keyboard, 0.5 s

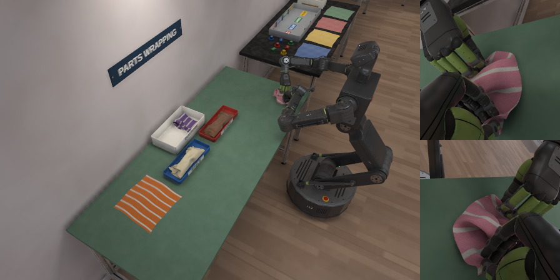R 545 1394 1801, 0 100 -2, 6 -2 -100, 0, tips 16 43 121, 21 57 124, 4 58 123, -12 56 122, -28 58 109. L 557 1394 1675, -1 100 3, 23 3 -97, 0, tips 16 -42 121, 21 -57 124, 4 -57 124, -12 -56 122, -28 -58 109. Base. Camera 1407, -1 73 69, 100 1 0

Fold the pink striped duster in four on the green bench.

R> d1 r5 w1 thumb 1 2 0 index 0 -1 -1 middle 0 -1 0 ring 0 -1 0 little 1 -1 0 L> a1 r5 thumb 1 -3 0 index 0 2 0 middle 0 2 0 ring 0 2 0 little 1 3 0
